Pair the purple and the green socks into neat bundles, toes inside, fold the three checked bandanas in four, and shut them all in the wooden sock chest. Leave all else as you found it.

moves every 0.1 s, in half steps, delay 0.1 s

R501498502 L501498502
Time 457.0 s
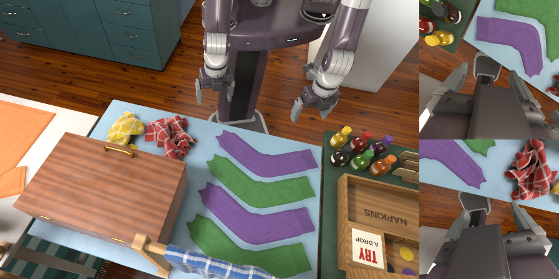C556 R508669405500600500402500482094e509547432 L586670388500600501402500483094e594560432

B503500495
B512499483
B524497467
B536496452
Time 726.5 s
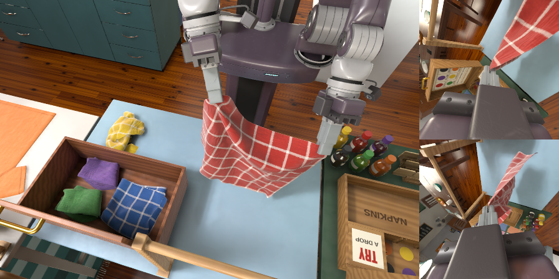C556 R508604345521585451508548587002e496535439 L569626328489583446487553584002e585534413

R513538555515500493500 L545494540514516480500
R513540555515500493500e499502508 L542494543513516481500e506480516
R514542556516500491500 L542496545514518483500e504480517
R513544555516500491500 L544500547515518484500e504490523
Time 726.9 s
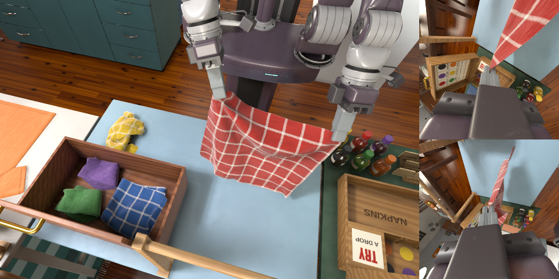C556 R511613357527588461510538592002e496535444 L579624338495590456507544589002e587530420

R512542550515500493500e500498503 L542498548515516484500e504494526
R512536545513500494500 L538498547514516485500
R509528535510500496500 L527498535509512489500
R505518524506500498500 L518498521506508495500
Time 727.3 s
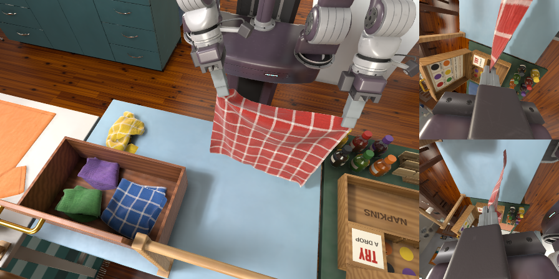C556 R514622367531590470512528595002e496534444 L587624348499594465522534591002e588529425

R502508511504500499500 L509500511505504496500
hold
hold
hold
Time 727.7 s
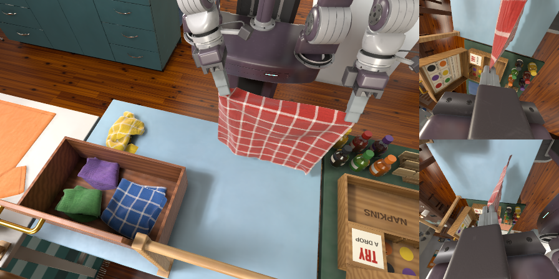C556 R514624370531591472512525596002e496534444 L589624350501595468525531592002e588529425

hold
hold
R500500500
R499500498
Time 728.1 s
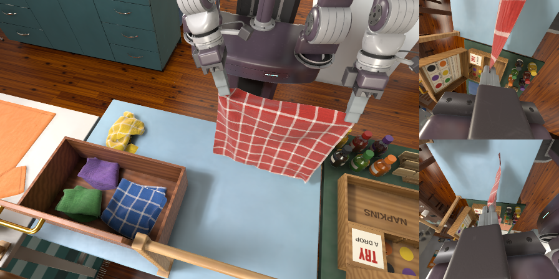C556 R514624370531591472512525596002e496534444 L589624349501595468525531592002e588529425

hold
hold
hold
hold
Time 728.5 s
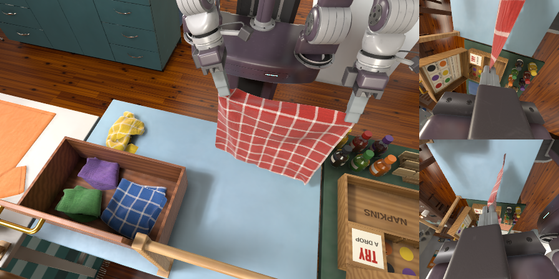C556 R514624369531591472512525596002e496534444 L589624349501595468525531592002e588529425

hold
hold
hold
hold
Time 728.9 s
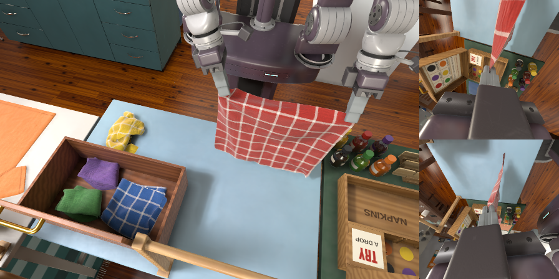C556 R514624369531591472512525596002e496534444 L589624349501595468525531592002e588529425

hold
hold
hold
hold
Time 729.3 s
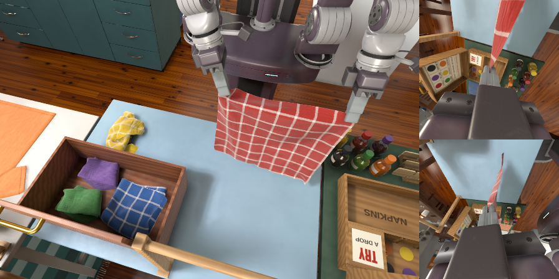C556 R514624369531591472512525596002e496534444 L589624349501595468525531592002e588529425

hold
hold
hold
hold
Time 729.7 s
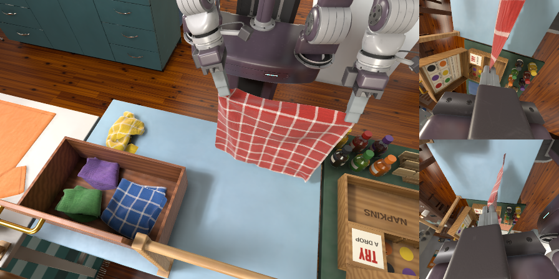C556 R514624369531591472512525596002e496534444 L589624349501595468525531592002e588529425

hold
hold
hold
hold
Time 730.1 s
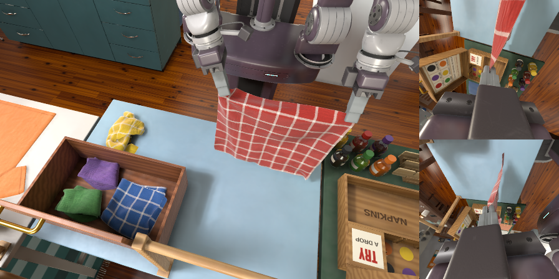C556 R514624369531591472512525596002e496534444 L589624349501595468525531592002e588529425

hold
hold
hold
hold
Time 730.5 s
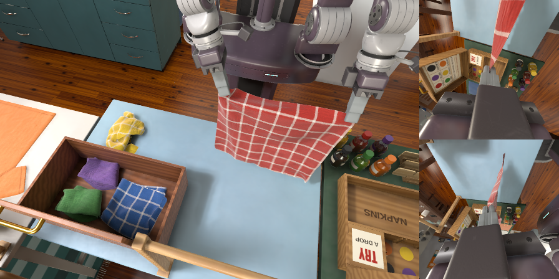C556 R514624369531591472512525596002e496534444 L589624349501595468525531592002e588529425

R498506501 L500504500
R499514498 L502512499
R497526497e499496474 L502526496e501498492
R495534491501500502500e498494462 L499536490e502506466
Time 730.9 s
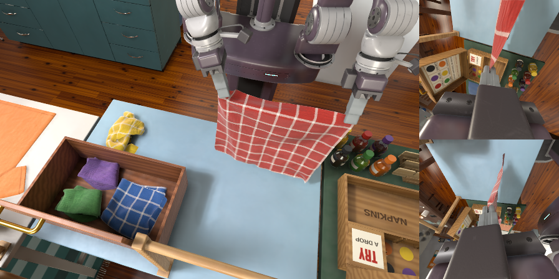C556 R514627369532591472512525596002e496534441 L589627349501595468525531592002e588530423

R494538481e498500452 L496538480e502506453
R492536473501500502500e498506446 L494534471e501506446
R488530465e497512447 L491530465501500502500e500508445
R488524462500500503500e496514450 L488524462e500512445
